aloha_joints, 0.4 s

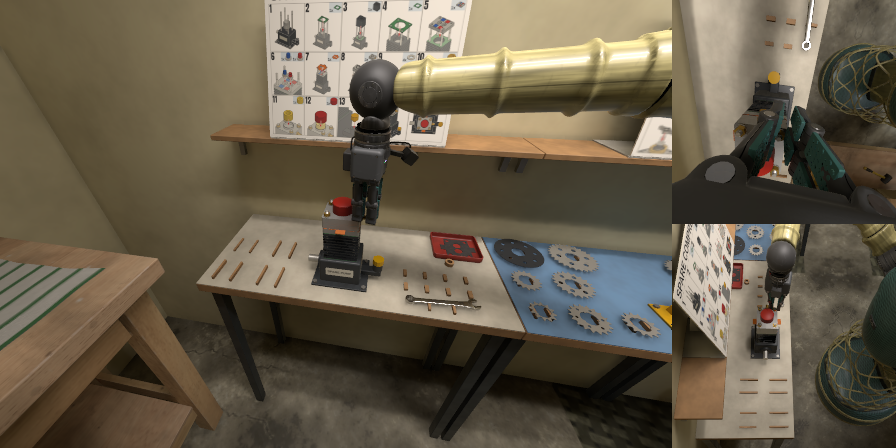R joints 132 36 72 113 -57 -84 -1, 599 -52 220, 1 1 -100, -95 31 0, 12. Torso joints 443. Camera 139 1 509, 82 2 -57, 2 -100 0
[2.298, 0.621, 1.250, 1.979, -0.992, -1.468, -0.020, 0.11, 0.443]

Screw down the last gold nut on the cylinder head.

[2.341, 0.606, 1.204, 1.987, -0.966, -1.435, 0.239, 0.00, 0.442]
